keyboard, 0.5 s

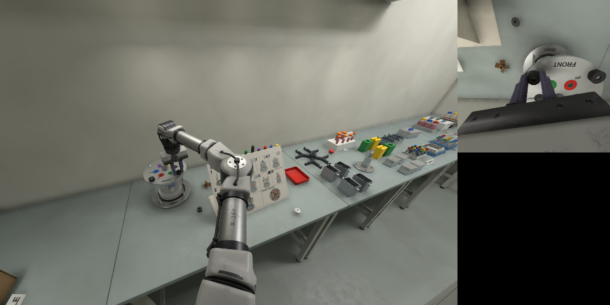R -249 496 572, 0 100 0, -82 0 -57, 25. Base. Camera 700, 0 56 83, 100 0 0

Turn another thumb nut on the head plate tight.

> a1 e37 x4
